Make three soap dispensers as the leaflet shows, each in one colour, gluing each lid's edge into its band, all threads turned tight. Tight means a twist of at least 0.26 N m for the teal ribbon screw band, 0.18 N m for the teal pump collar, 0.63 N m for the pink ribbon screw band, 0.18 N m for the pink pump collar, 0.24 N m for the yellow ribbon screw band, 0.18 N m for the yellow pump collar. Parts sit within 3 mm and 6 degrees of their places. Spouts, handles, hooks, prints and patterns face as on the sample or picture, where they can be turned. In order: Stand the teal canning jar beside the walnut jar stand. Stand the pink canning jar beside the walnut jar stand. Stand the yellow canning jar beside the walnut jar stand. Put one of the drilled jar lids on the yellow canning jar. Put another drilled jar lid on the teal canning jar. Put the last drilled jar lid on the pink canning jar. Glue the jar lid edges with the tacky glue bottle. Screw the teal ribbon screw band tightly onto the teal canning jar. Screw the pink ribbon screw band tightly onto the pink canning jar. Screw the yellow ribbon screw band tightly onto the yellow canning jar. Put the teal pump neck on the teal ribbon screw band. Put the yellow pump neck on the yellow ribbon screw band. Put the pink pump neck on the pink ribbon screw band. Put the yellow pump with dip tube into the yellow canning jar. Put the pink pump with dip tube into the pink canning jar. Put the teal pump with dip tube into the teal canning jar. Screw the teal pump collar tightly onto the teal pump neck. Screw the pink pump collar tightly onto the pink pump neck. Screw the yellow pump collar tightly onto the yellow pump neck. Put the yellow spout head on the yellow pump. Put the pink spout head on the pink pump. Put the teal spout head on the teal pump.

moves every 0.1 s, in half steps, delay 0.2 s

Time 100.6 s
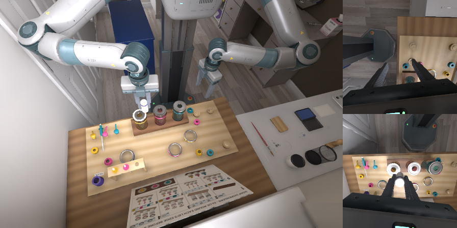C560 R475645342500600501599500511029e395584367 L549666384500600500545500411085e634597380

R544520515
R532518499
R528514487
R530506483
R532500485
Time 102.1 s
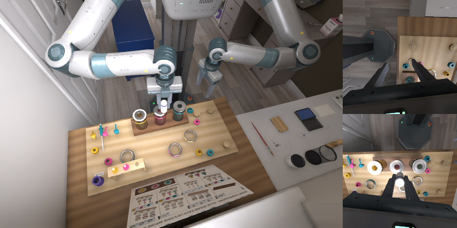C560 R497649345500600500599500511029e414594356 L549666384500600500545500411085e633597380

R505496534
R501498534e498492496
R495498534e490484496
R489498532e484480498
R485498530e482484503
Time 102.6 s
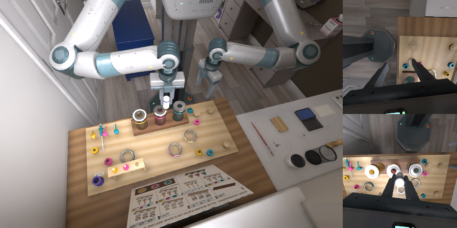C560 R499649351500600500599500511029e416595356 L549666384500600500545500411085e634597380

R481498529
R477498523
R473498519
R470498513
R470498509
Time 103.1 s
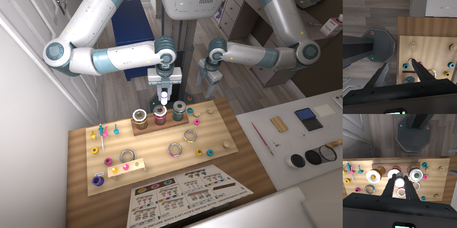C560 R496649356500600500599500511029e412592356 L549666384500600500545500411085e634597380

R470498503
R470498497
R470498491
R472498487
R475498481
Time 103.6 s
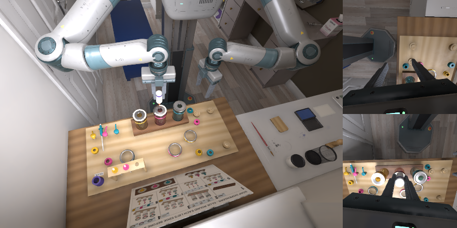C560 R490649357500600500599500511029e406590360 L549666384500600500545500411085e634597380

R481498479
R485496474
R491496472
R497498470
R501498470
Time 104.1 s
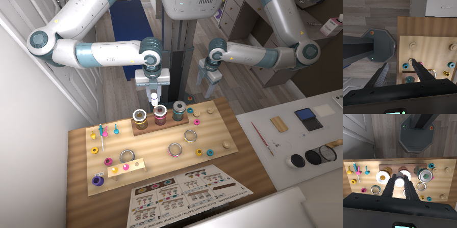C560 R485649353500600500599500511029e401587362 L549666384500600500545500411085e634597380

R507498472
R513496472
R519492475
R523488477
R522478483
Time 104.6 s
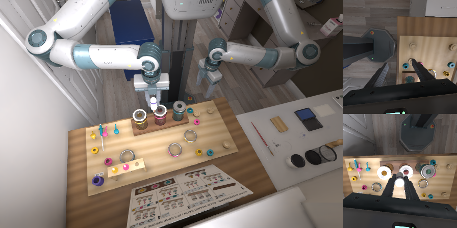C560 R485649347500600500599500511029e402587361 L549666384500600500545500411085e634597380

R518472490
R512476496
hold
hold
hold
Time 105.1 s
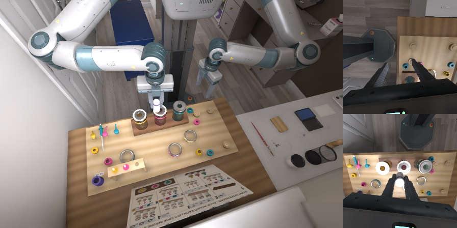C560 R488645343500600500599500511029e405586358 L549666384500600500545500411085e633597380

hold
R514498508
R528498515
R551500527
R567500536
R577502542
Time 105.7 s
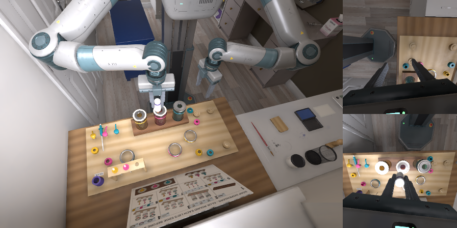C560 R490645344500600500599500511029e407586357 L549666384500600500545500411085e634597380

R581502544
R579502542e577514464
R571506536e569500464
R553512521e551494473
R536518503
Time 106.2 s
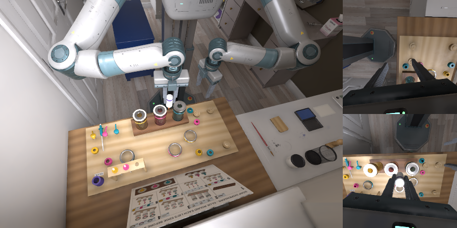C560 R504646351500600500599500511029e421591351 L549666384500600500545500411085e633597380

R526516491
R526508485
R528502485
R532498489
R532498495
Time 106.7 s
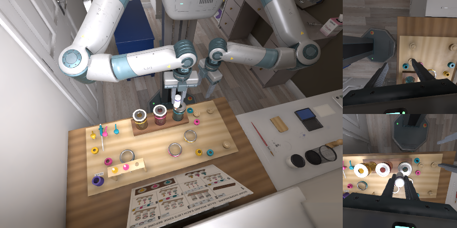C560 R512649352500600500599500511029e429591347 L549666384500600500545500411085e633597380

R534498501
R532498505
R530498511
R528498515
R525498521
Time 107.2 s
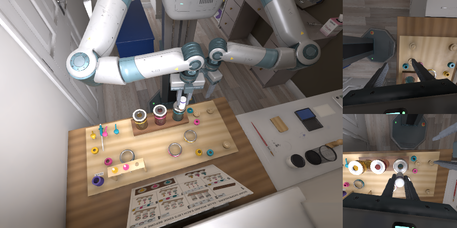C560 R519649350500600500599500511029e435592345 L549666384500600500545500411085e633597380

R523498525
R517498530
R513498532
R509498532e512494494
R503498534e506486492
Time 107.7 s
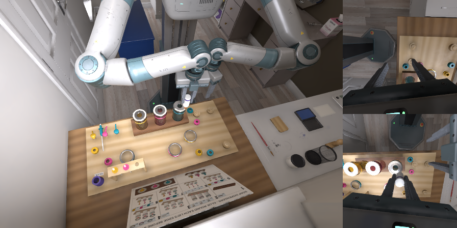C560 R524649354500600500599500511029e441593344 L549666384500600500545500411085e633597380

R499498532e502478490
R491498534
R487498530
R481498529
R479498525
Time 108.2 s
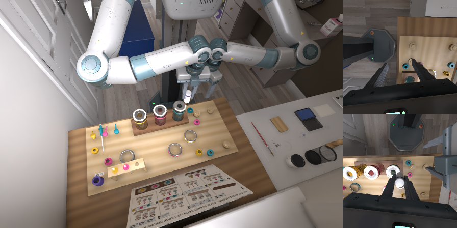C560 R524649360500600500599500511029e442591342 L549666384500600500545500411085e633597380

R475498521
R472498517
R470498513
R468498507
R468498501
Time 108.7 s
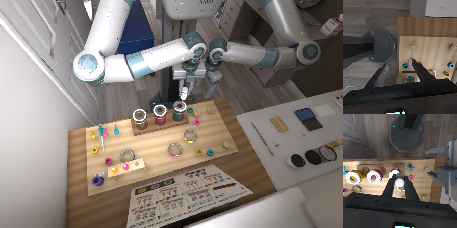C560 R520649364500600500599500511029e439591343 L549666384500600500545500411085e634597380

R470498495
R472498491
R474498487
R475498481
R479498477
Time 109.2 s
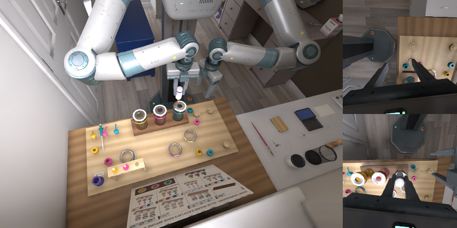C560 R514649364500600500599500511029e432590345 L549666384500600500545500411085e634597380

R485498474
R491498472
R497498472
R501498470
R505498472
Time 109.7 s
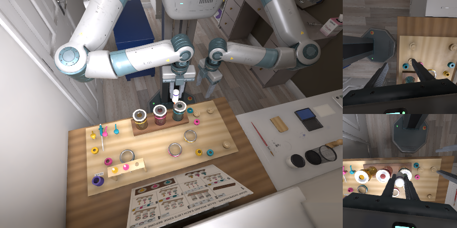C560 R510649359500600500599500511029e427588346 L549666384500600500545500411085e634597380

R511496474
R517492476
R521488477
R522480483
R518474490
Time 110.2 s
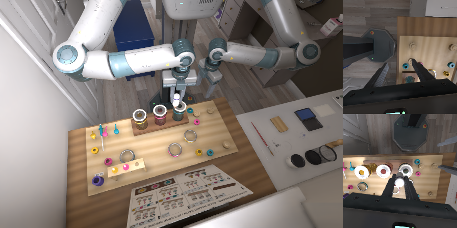C560 R511649353500600500599500511029e427587346 L549666384500600500545500411085e634597380

R512476496
hold
hold
hold
hold
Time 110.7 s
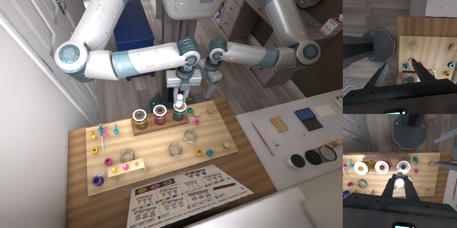C560 R514645351500600500599500511029e430585344 L549666384500600500545500411085e633597380

hold
R494508506
R486516508
R482522512
R480520515
R484512516
R488506516
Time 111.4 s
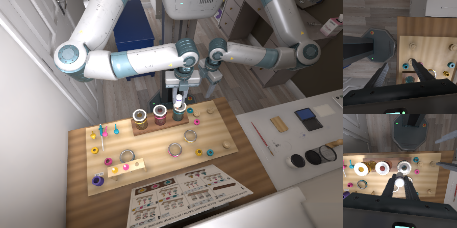C560 R513647351500600500599500511029e429586345 L549666384500600500545500411085e634597380

R491500518
R493498518
R493494520
R495488520
R496478516
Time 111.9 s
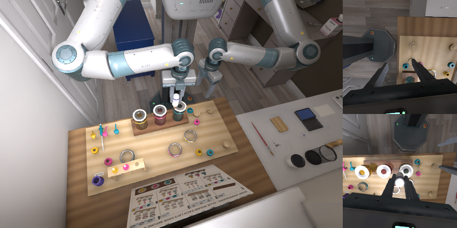C560 R510649354500600500599500511029e426587346 L549666384500600500545500411085e634597380

R498472510
R500476506
hold
hold
hold
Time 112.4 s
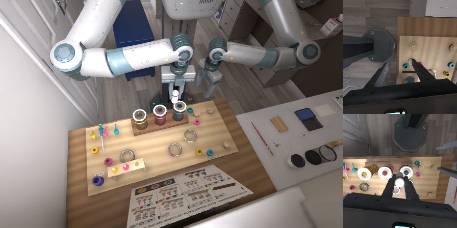C560 R509645357500600500599500511029e426585346 L549666384500600500545500411085e634597380

hold
R494494498500502500500
R486490490500506500500
R463488471500518500500
R441492452500528500500
R416496432500540500500
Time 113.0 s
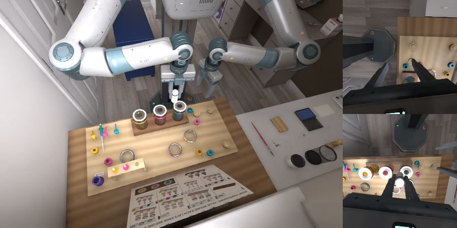C560 R508644356500600500599500510029e425585346 L549666384500600500545500411085e634597380

R400498419500546500500
R389498411500550500500
R385498407498552500500
R385498407498552500500
R385498407498552500500
